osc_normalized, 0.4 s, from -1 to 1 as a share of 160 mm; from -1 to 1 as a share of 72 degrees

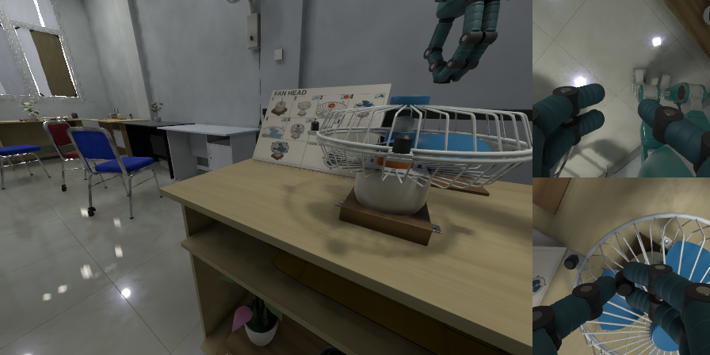R 528 -375 257, 0 0 -100, -99 13 0, 5, tips 0 -12 145, 12 10 147, -12 11 147. L 351 254 294, 0 0 -100, 1 -100 0, 25, tips 0 22 145, 12 -21 146, -12 -21 146. Base. Camera 189 -12 197, 93 -11 -34, -12 -99 0

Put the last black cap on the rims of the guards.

[0.000, 0.000, 0.000, 0.000, 0.000, 0.000, 1.00, 0.000, 0.000, 0.000, 0.000, 0.000, 0.000, 0.000, 0.000, 0.000, 0.000, 0.000, 0.000, 0.000, 0.000, 0.000, 0.60, 0.000, 0.000, 0.000, 0.000, 0.000, 0.000, 0.000, 0.000, 0.000, -0.224, 0.381, -0.107]
